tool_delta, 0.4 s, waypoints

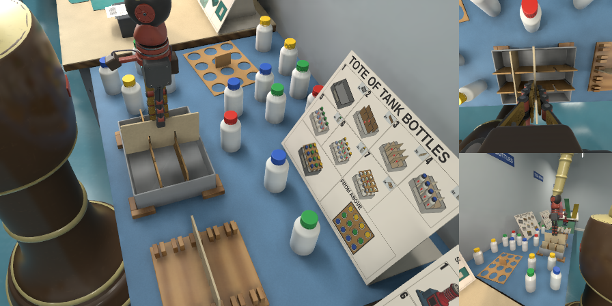R -163 618 656, -6 100 -2, 32 0 -95, 3. Base. Camera 777, 0 75 66, 100 0 0

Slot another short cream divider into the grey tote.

R502500506500502500497 B500500500
